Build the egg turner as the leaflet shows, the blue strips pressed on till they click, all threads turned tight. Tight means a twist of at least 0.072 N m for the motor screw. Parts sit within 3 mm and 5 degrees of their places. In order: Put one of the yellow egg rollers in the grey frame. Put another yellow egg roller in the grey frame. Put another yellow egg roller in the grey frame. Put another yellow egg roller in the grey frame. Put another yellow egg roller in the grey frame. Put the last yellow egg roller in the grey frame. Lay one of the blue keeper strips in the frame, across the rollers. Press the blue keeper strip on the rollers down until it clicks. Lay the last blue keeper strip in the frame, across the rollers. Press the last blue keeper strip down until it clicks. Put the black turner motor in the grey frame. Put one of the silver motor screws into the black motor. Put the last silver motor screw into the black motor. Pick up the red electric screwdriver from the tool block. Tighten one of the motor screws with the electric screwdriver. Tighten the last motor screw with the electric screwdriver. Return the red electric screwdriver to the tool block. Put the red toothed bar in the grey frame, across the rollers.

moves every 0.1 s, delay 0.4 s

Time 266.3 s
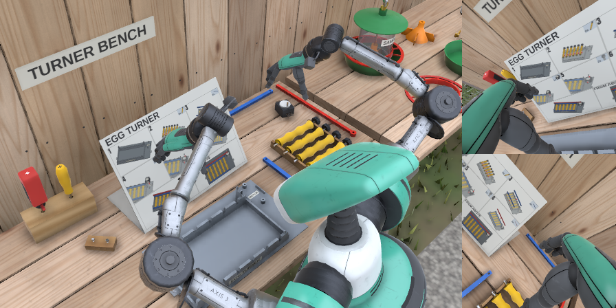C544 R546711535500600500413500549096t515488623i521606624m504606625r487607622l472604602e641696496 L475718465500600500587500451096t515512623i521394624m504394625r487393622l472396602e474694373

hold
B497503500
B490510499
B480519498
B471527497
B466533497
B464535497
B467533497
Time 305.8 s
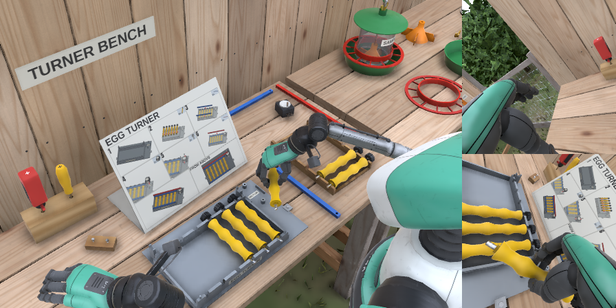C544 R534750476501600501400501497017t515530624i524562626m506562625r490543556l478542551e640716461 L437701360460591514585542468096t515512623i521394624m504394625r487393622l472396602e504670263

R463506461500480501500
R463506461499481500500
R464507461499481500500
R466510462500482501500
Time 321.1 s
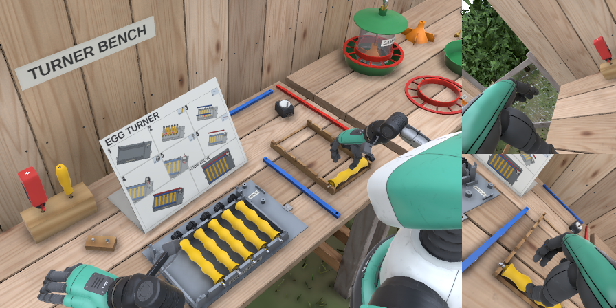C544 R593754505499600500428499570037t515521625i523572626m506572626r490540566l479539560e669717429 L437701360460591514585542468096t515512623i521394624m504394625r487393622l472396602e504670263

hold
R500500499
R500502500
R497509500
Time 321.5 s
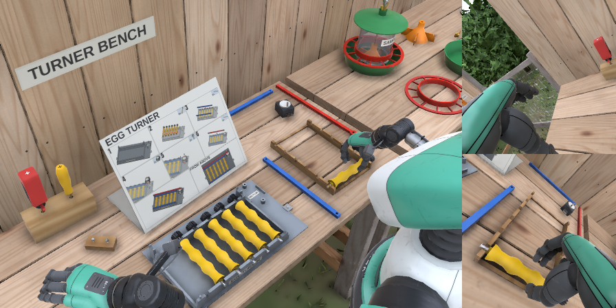C544 R600762511500600500436500577037t515521625i523572626m506572626r490540566l479539560e669719427 L437701360460591514585542468096t515512623i521394624m504394625r487393622l472396602e504670263

R494517500
R494521500
R494519500
R496512500
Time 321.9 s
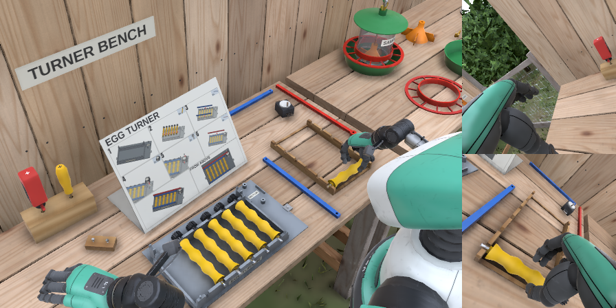C544 R600763511500600500436500577037t515521625i523572626m506572626r490540566l479539560e669719427 L437701360460591514585542468096t515512623i521394624m504394625r487393622l472396602e504669263

hold
hold
hold
hold
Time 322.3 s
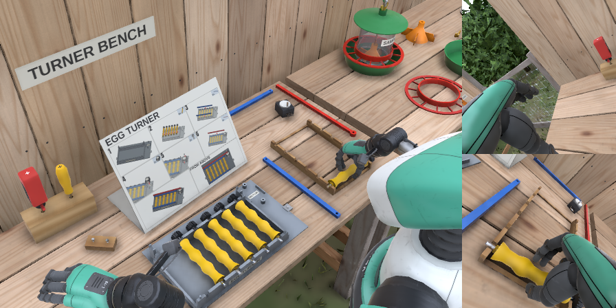C544 R598772511500600500436500577037t515521625i523572626m506572626r490540566l479539560e666721427 L437701360460591514585542468096t515512623i521394624m504394625r487393622l472396602e504670263

Rt500503500i500496500m500497500
Rt500506500i500494500m500494500
Ri500494500
Rt500505500i500494500m500494500
Rt500505500i500494500m500494500
Rt500505500i500493500m500494500
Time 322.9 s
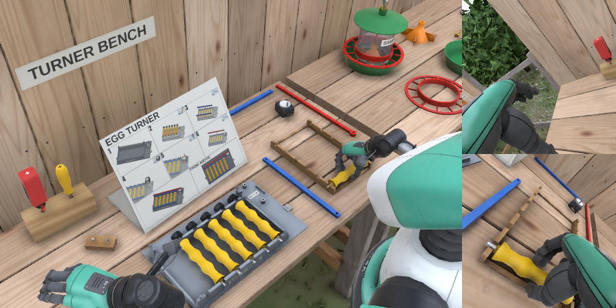C544 R598772511500600500436500577031t515523625i523569626m506570626r490540566l479539560e666721427 L437701360460591514585542468096t515512623i521394624m504394625r487393622l472396602e504669263

Rt500500499i500498500m500494500
Rt500506498i500496498m500497498
Rt501517495i499492497m500494497r500500498l500501498
Rt502526492i498488496m500491495r500500497l501500497
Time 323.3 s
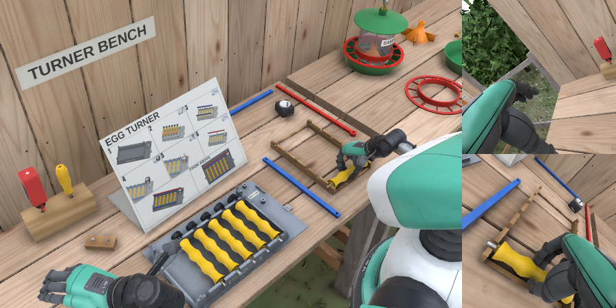C544 R598772511500600500436500577020t515527625i524563626m506563626r490540566l479539560e666721427 L437701360460591514585542468096t515512623i521394624m504394625r487393622l472396602e504669263

R500496500t503527491i498487496m499489495l501501497
R500481500i498486495r500500497l501501497
R498465499m499488495r500500497
R488462491500496500500l500500498e506490507
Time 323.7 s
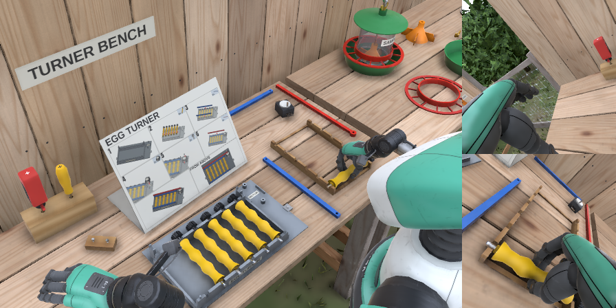C544 R598772511500600500436500577018t515528624i524562626m506561625r490541565l478539558e666721427 L437701360460591514585542468096t515512623i521394624m504394625r487393622l472396602e504670263

R477468483500491500500r500500497l500500498e504491509
R466479475500487500500e501495510
R460489470500485500500r500501497l500501498e498497512
R457493468500484501500
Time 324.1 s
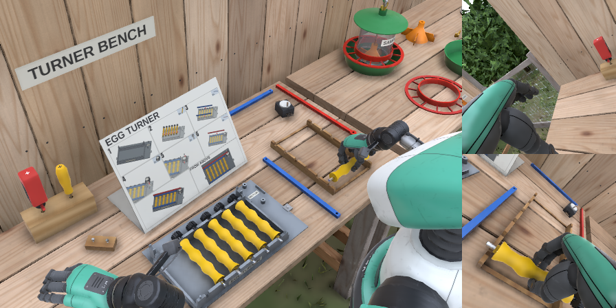C544 R596760509500600500434500575017t515529624i524561626m506561625r490540561l479540555e668719428 L437701360460591514585542468096t515512623i521394624m504394625r487393622l472396602e504669263

R456493468500484501500
R457493468499483500500r500501499l500501499
R457493468499483500500
R457494468500484501500
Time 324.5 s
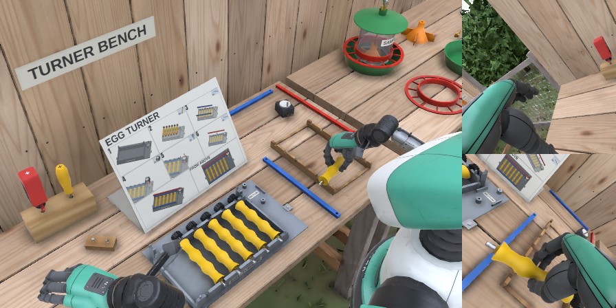C544 R582754499500600501422500562017t515529624i524561626m506561625r490541558l479541553e668717432 L437701360460591514585542468096t515512623i521394624m504394625r487393622l472396602e504670263

R456494467500484501500r499501499l500500499
R456495467500483501500
R456496468499483501500
R456497468499484501500
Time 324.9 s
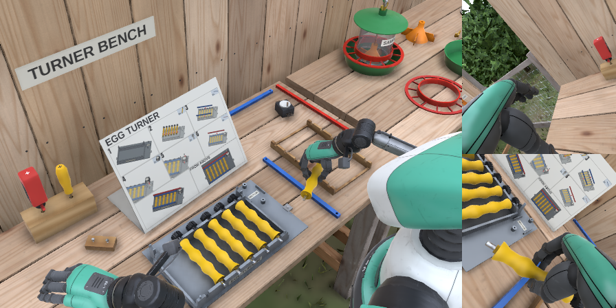C544 R563752484500600500409500540017t515529624i524561626m506561625r490542557l478542551e663716441 L437701360460591514585542468096t515512623i521394624m504394625r487393622l472396602e504669263

R456498468500484501500
R456499467500484501500
R456500467499484501500
R455501466499483501500
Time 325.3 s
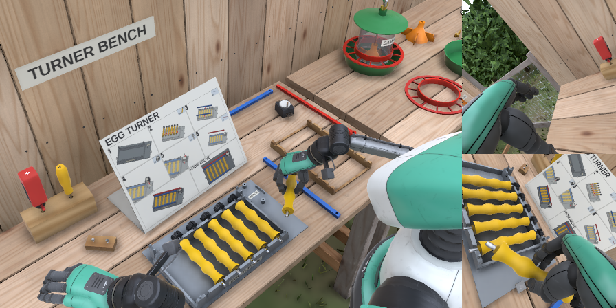C544 R544750470500600500401500517017t515529624i524561626m506561625r490543556l478542551e653714455 L437701360460591514585542468096t515512623i521394624m504394625r487393622l472396602e504669263

R455502466500483501500
R455503466500484501500
R456504466500484501500
R456505467500483501500
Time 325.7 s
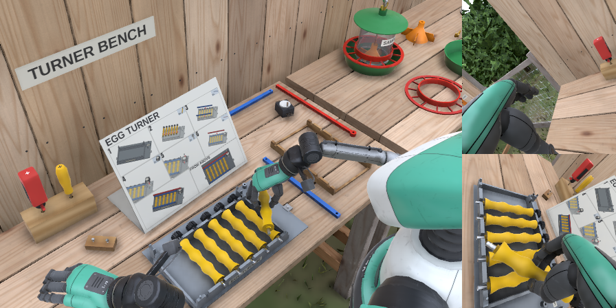C544 R524750454500600500401500489017t515529624i524561626m506561625r490543556l478542551e629719462 L437701360460591514585542468096t515512623i521394624m504394625r487393622l472396602e504669263

R456505467500483501500
R456505467500484501500
R457506466500484501500
R457506467499484501500
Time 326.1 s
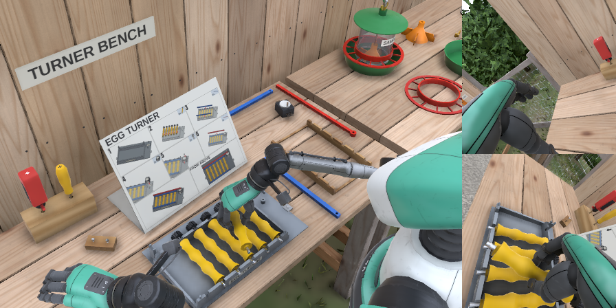C544 R505753440500600500406500465017t515529624i524561626m506561625r490543556l478542551e607725458 L437701360460591514585542468096t515512623i521394624m504394625r487393622l472396602e504669263

R459509469499485501500
R469519476500488501500
R481527484500492501500
R491519492
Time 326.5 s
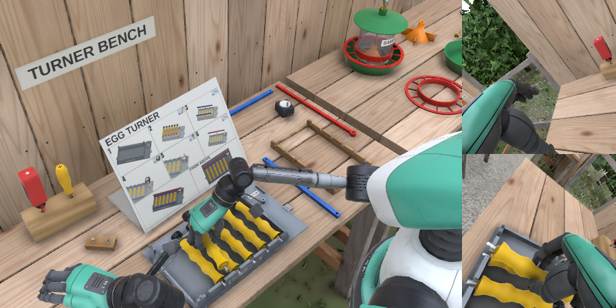C544 R486755426500600500417500444017t515529624i524561626m506561625r490543556l478542551e585724451 L437701360460591514585542468096t515512623i521394624m504394625r487393622l472396602e504669263

R497506498
hold
Rt504526490i497486495
R500501500
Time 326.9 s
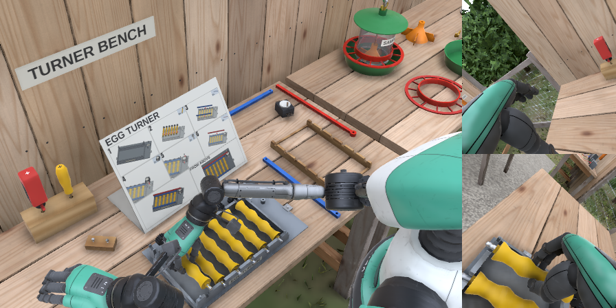C544 R476764418500600499425500433017t515529624i524561626m506561625r490543556l478542551e575722444 L437701360460591514585542468096t515512623i521394624m504394625r487393622l472396602e504670263

R500507499501501500500
R501513498501502501500
R501514498
R501512499
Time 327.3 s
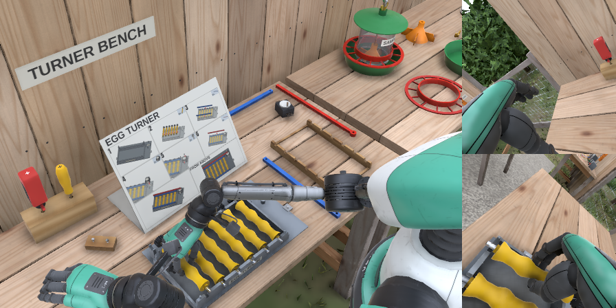C544 R476764418499600499425499434017t516529624i524561626m506561625r490543556l478542551e575723444 L437701360460591514585542468096t515512623i521394624m504394625r487393622l472396602e504669263

R501508500
hold
hold
hold
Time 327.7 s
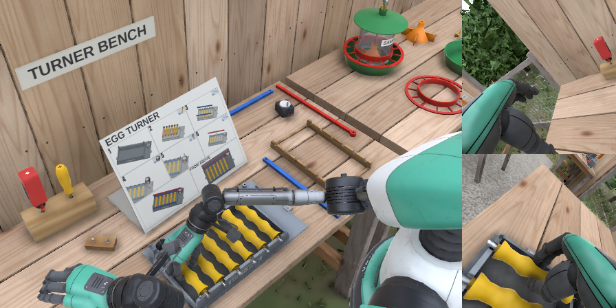C544 R476769418499600500424499435017t516530624i524562626m506562626r490543556l478542551e576724443 L437701360460591514585542468096t515512623i521394624m504394625r487393622l472396602e504670263

Rt502513497i499493498m500494498
R500498500t501500500i500499500m500499500
Rt500499500i500501500m500501500
R500496500t500499500i500502500m500502500
R501482500t500499499i500502499m500502499
R500467500t500498500i500503500m500503500
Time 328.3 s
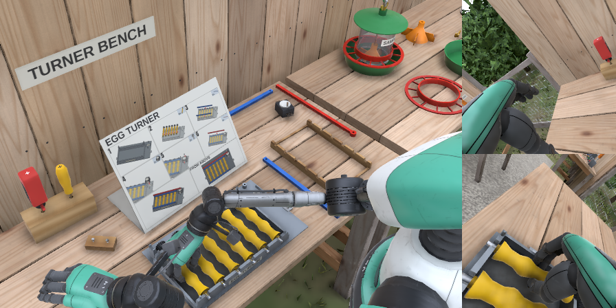C544 R476771418499600500424499435018t515529624i524562626m506562626r490543556l478542551e576725442 L437701360460591514585542468096t515512623i521394624m504394625r487393622l472396602e504669263

R500461500t500493500i500509500m500509500r500500503l501499503
R500464500t500495500m500508500r500499504l500499503
R500477501r500498507l501498506
Rl500499504
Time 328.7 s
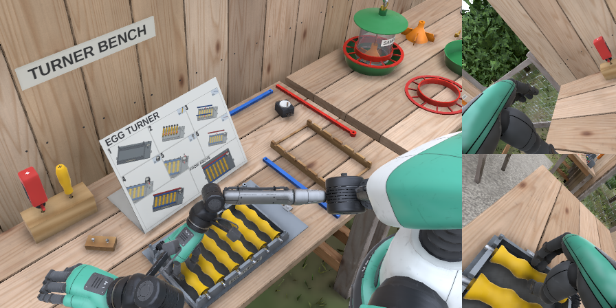C544 R476765418498600500424499435022t515527624i524564625m506564626r490543556l478542551e576724443 L437701360460591514585542468096t515512623i521394624m504394625r487393622l472396602e504670263

R500499500r500501503l500500503
Rr500500502l500500502
Rr500500502
hold
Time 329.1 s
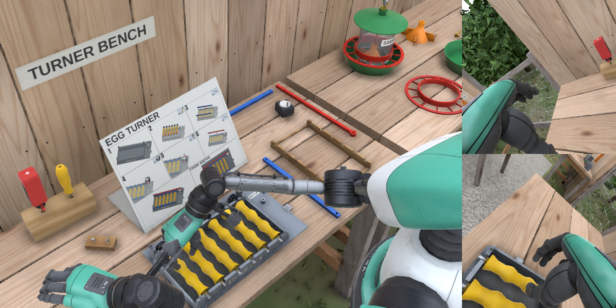C544 R476753418498600500424499435036t515522624i524573626m506572626r490541562l478540556e575721445 L437701360460591514585542468096t515512623i521394624m504394625r487393622l472396602e504669263

Ri500499500l501500501
Ri500498500m500499500r500499501l501499501
R510498510t500501501
R525496525t500506499i500496499m500496499
R536495534t500502501i500497500m500497500
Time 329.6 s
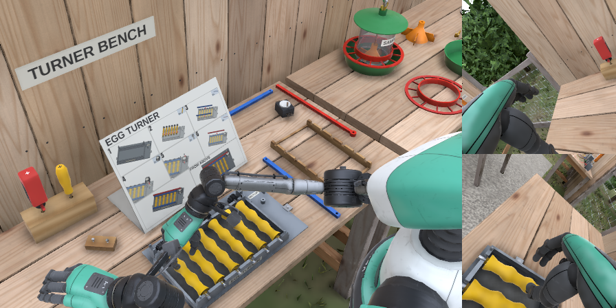C544 R476753418499600500424499435036t515521624i524573626m506573626r490541565l478540558e575721445 L437701360460591514585542468096t515512623i521394624m504394625r487393622l472396602e504669263

R539495537t500504499i500497499m500498499
R539496537500500499500t501512497i499493498m500494498r500500498l500501498
R538497537t500501500i499500500m500499500r501500500l500500501
R537497537i500502501r500500501l500500501
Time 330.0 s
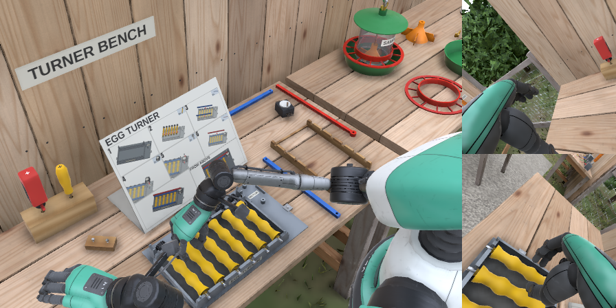C544 R485752426498600501424499435029t515525624i524569625m506569625r490540566l479539559e583722451 L437701360460591515585542468096t515512623i521394624m504394625r487393622l472396602e504670263

R538497537
R538498537
R538499537499500499500
R538500537t500499500
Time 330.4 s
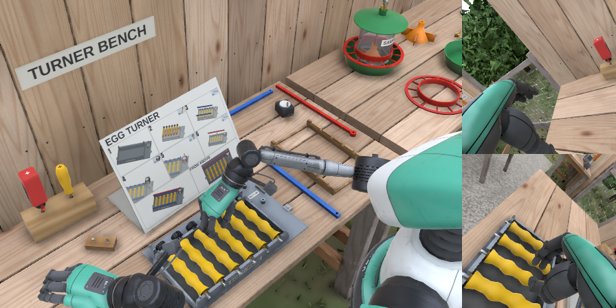C544 R502750442498600501424499435024t515528624i523567625m506567625r490540566l478539560e600721460 L437701360460591515585542468096t515512623i521394624m504394625r487393622l472396602e504670263

R538501537500500499500
R538502536
R538503536
R537505537
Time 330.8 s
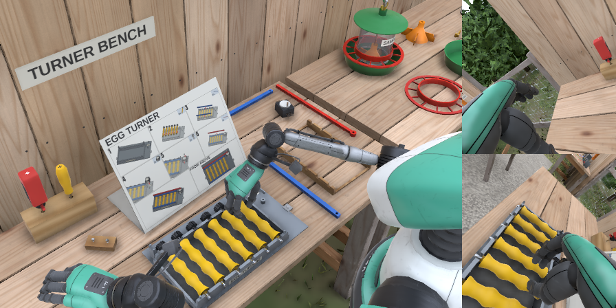C544 R518750458499600500424499435027t515526624i523568625m506568625r490540566l478539560e616717465 L437701360460591515585542468096t515512623i521394624m504394625r487393622l472396602e504670263

R537506537
R538507536
R538508536500500498500
R537509536
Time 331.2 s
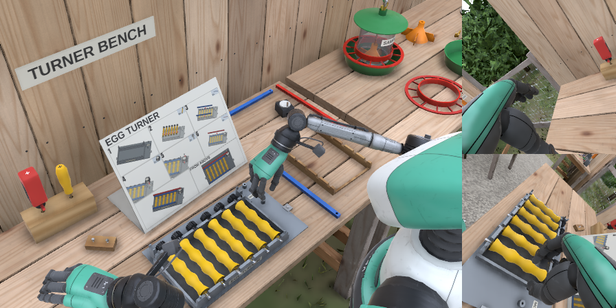C544 R535751474499600501424499435028t515525624i523568625m506568625r490540566l478539560e630711468 L437701360460591515585542468096t515512623i521394624m504394625r487393622l472396602e504670263

R537509535
R530516528
R521527519500499499500
R511525510
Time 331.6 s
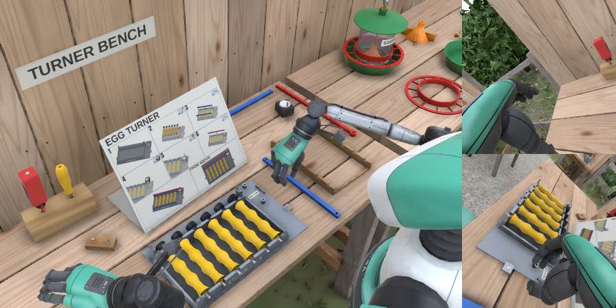C544 R549754488500600500424500435028t515525624i523568625m506568625r490540566l478539560e638707468 L437701360460591515585542468096t515512623i521394624m504394625r487393622l472396602e504670263

hold
R500502500
hold
hold
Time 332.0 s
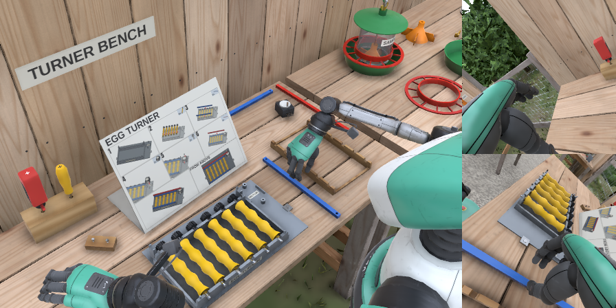C544 R560762499500600500425500434028t515525624i523568625m506568625r490540566l478539560e641706467 L437701360460591514585542468096t515512623i521394624m504394625r487393622l472396602e504669263

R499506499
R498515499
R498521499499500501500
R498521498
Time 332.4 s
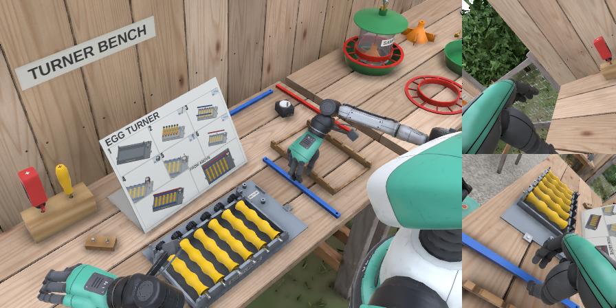C544 R561764500500600500425501434028t515525624i523568625m506568625r490540566l478539560e641707467 L437701360460591514585542468096t515512623i521394624m504394625r487393622l472396602e504669263

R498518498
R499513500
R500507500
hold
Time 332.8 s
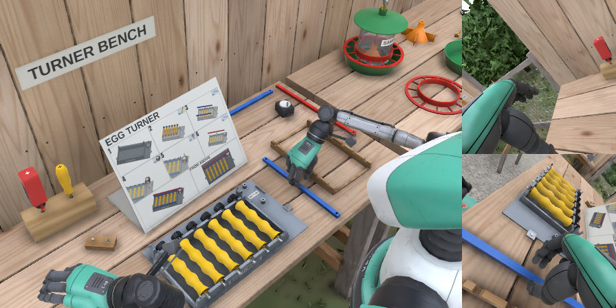C544 R560771499500600499425500434028t515525624i523568625m506568625r490540566l478539560e639709466 L437701360460591514585542468096t515512623i521394624m504394625r487393622l472396602e504669263

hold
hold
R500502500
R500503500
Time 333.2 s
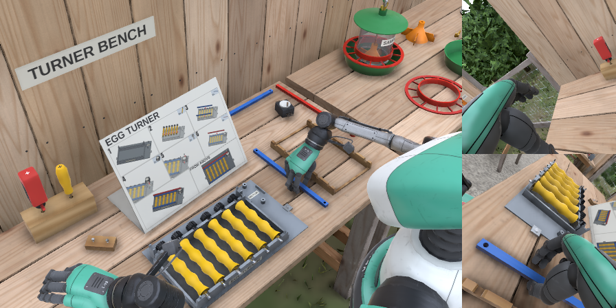C544 R559775499500600500424499434028t515525624i523568625m506568625r490540566l478539560e637712465 L437701360460591514585542468096t515512623i521394624m504394625r487393622l472396602e504669263

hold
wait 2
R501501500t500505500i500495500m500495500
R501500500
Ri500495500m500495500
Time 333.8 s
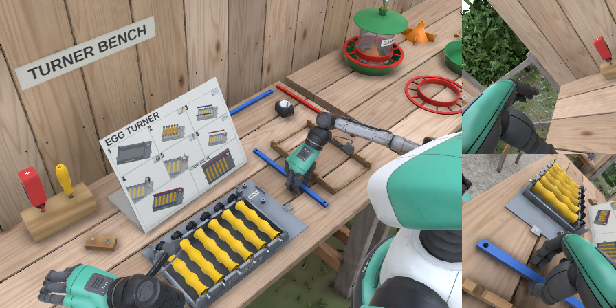C544 R559775499500600500424500434028t515525624i524568625m506568625r490540566l478539560e637712465 L437701360460591514585542468096t515512623i521394624m504394625r487393622l472396602e504669263

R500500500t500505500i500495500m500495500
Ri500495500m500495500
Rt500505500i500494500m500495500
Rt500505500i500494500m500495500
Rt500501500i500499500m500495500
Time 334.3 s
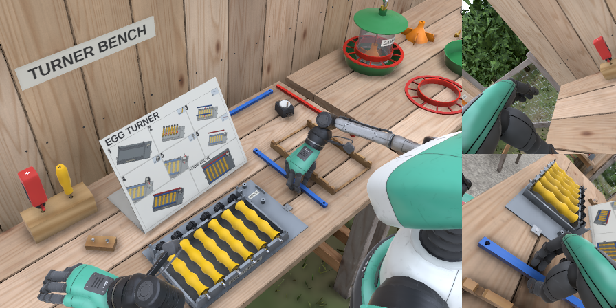C544 R560775499500600500424500434019t515529624i524563625m506563625r490540566l478539560e637712465 L437701360460591514585542468096t515512623i521394624m504394625r487393622l472396602e504670263

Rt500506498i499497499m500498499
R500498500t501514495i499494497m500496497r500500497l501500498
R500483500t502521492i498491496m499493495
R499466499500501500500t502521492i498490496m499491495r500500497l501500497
